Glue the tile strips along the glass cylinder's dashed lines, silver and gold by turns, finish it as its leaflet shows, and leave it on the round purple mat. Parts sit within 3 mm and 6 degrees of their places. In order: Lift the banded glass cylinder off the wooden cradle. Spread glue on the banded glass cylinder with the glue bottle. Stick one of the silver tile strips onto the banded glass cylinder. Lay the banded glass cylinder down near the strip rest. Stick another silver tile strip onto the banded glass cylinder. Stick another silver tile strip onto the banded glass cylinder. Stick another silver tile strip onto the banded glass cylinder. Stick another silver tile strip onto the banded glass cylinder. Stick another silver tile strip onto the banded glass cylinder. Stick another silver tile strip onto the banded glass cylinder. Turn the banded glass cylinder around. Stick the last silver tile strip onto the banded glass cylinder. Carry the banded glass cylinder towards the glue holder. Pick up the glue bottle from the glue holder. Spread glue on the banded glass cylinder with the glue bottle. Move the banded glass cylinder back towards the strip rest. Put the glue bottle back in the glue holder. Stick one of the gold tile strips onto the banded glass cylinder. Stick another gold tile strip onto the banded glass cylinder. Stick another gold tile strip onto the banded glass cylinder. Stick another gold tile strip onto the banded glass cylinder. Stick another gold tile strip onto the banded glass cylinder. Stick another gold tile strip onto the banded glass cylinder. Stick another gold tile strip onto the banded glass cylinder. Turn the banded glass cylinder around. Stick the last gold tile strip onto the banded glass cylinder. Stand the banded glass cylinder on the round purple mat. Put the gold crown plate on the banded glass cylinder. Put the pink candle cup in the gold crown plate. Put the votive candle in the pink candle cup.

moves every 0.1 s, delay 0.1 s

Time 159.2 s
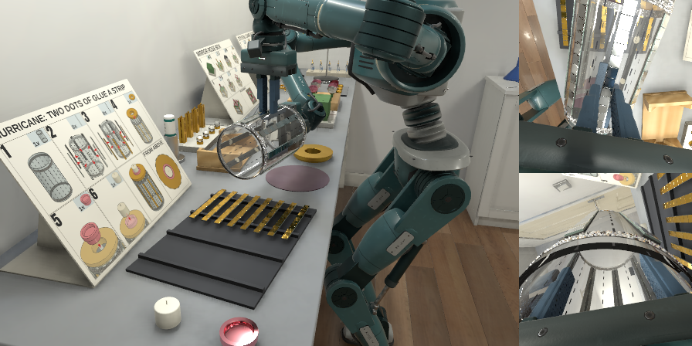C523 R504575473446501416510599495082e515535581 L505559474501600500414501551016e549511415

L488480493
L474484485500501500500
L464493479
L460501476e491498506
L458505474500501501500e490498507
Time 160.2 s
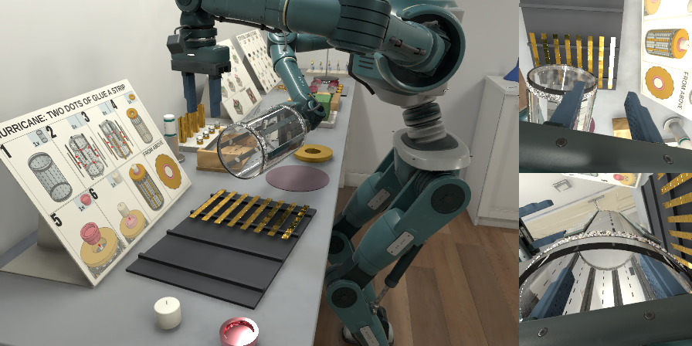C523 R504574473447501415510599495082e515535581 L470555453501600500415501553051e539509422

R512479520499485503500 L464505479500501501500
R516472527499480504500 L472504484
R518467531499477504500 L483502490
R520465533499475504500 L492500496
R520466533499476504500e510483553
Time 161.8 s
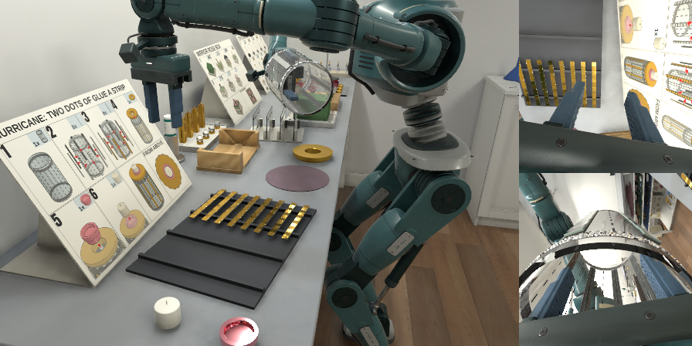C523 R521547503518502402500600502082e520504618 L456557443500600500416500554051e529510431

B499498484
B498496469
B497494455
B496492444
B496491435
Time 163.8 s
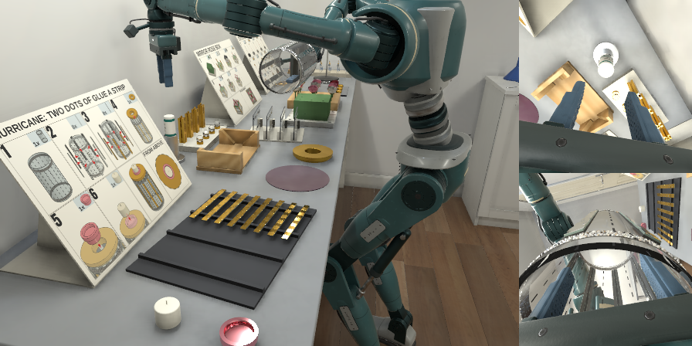C523 R521547555467501406501600501082e578504656 L435557536500600500454500589051e492510488

hold
hold
hold
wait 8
R500485500498501500500 L500508500
R500470500497502499500 L500517500
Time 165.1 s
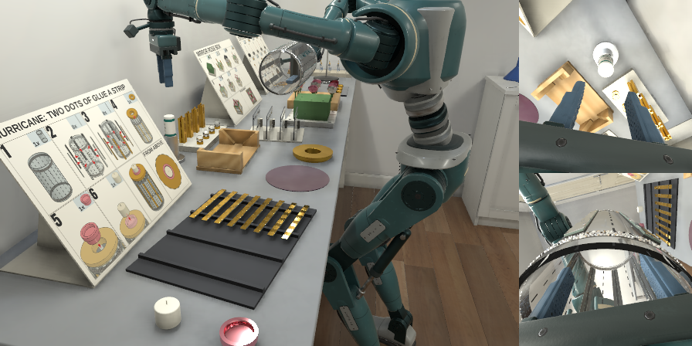C523 R521547555467503406501600503082e578504656 L435557536500600500454500589051e492510488

R500454500497504499500 L501525500
R500445500496505498500e521473503 L500528501
R500438501495506498500e524471501 L500526501
R499440501494508498500e524477502 L501520501
R498459501493510497500e515499509 L501511500
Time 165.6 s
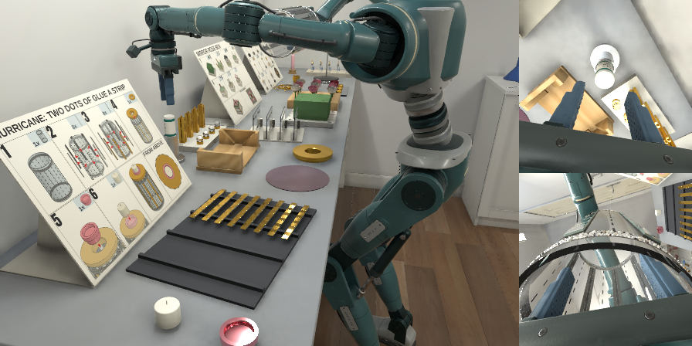C523 R520521555458501409506600498082e587491657 L435570536500600500454500589051e491515487

R498480502492511495500e505512511
R499494503492511494500e503502503
R499494502493511495500e504482490
R498494501492514494500e505469480
R496498502489519491500e503461468
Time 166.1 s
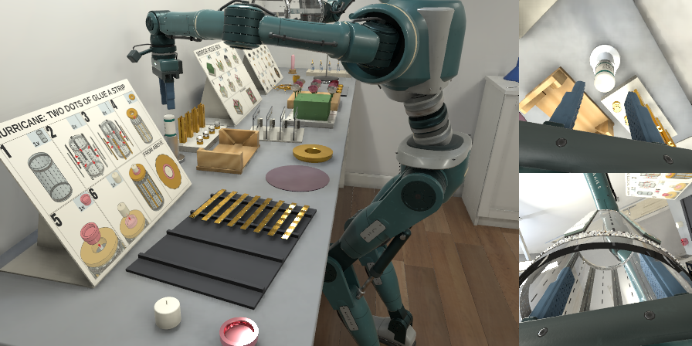C523 R519512556439497421515598485082e593486657 L435572536500600500454500589051e491516487

R495505505487523489500
R496522505490520491500
R498541504493513494500
R498552503495507496500
R498553502496504498500e455535493
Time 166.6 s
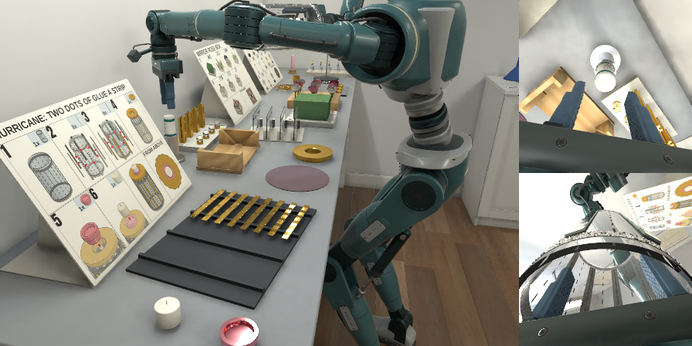C523 R517525559415499447522591464082e587474640 L435572536500600500454500589051e491516487

R500553500497503499500e457540492
R500554499498502500500e461545493
R499554500498502500500e466548492
R499551501498503499500
R500542501498503499500
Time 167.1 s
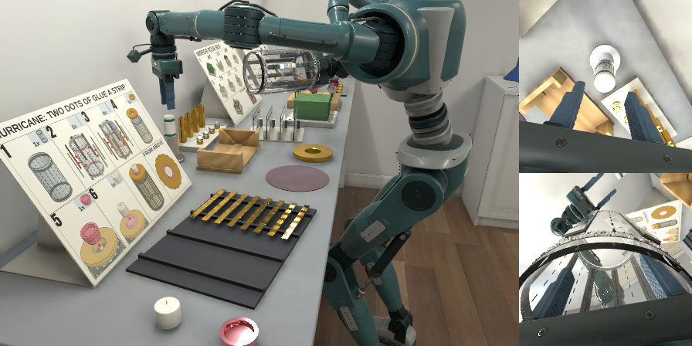C523 R517555559412500452522589459082e566496636 L435572536500600500454500589051e491516487

R501532501e490541505
R501518500499501500500e497530510
Re500514505
R500498499
hold
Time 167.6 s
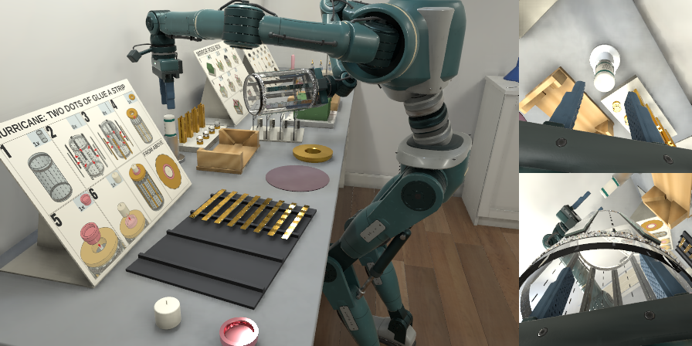C523 R517567559411501454523588458082e560513637 L435572536500600500454500589051e491516487

hold
hold
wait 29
L500508499
L500517499
L501525499
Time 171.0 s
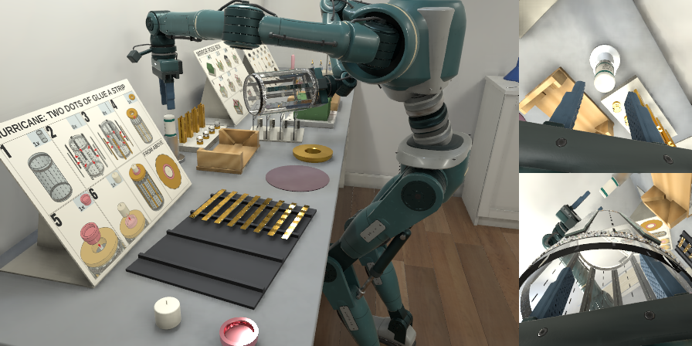C523 R517567559411502454523588458082e560512637 L435573536500600500454500589051e491516487

L501528500
L500526500
L500521500
L500511500
L501503500
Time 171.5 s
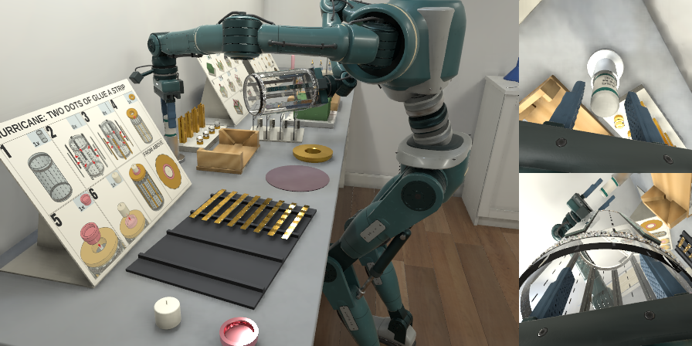C523 R517567559411502454523588458082e560512637 L435587536500600500454500589051e491522487

hold
L500499500500500500476
hold
hold
hold
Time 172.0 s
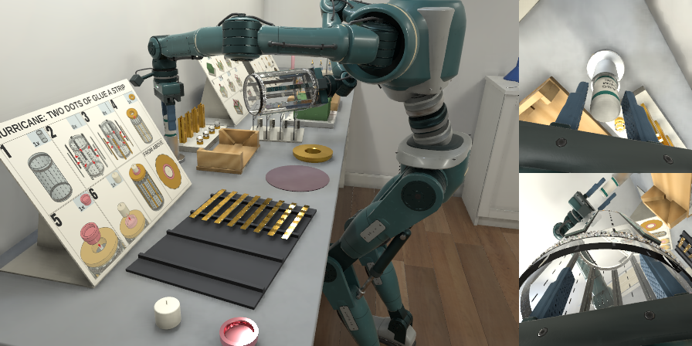C523 R517567559411502454523588458082e560512637 L435587536500600500454500589038e491522487

hold
hold
L501500500500500501497
hold
L500500500500500500500
hold
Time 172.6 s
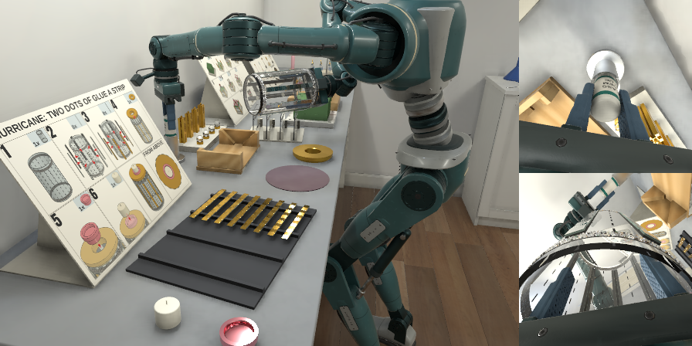C523 R517567559411502454523588458082e560512637 L435587536499600500454500589029e491522487

hold
hold
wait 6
L500489499
L500477499
L500466500
